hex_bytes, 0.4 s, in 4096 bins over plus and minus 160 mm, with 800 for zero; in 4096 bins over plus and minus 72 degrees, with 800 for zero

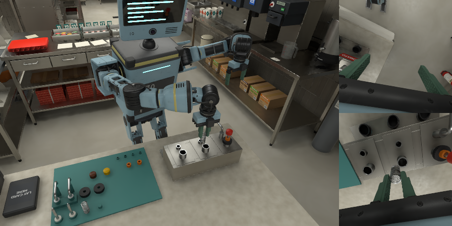R 168 684 751, 0 100 0, 94 0 33, 24. L 385 610 1130, 0 100 0, 84 0 54, 110. Base. Camera 906, 1 60 80, 100 -2 0

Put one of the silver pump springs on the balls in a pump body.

82F9108AE800800800FF9800800800800800800000800800800
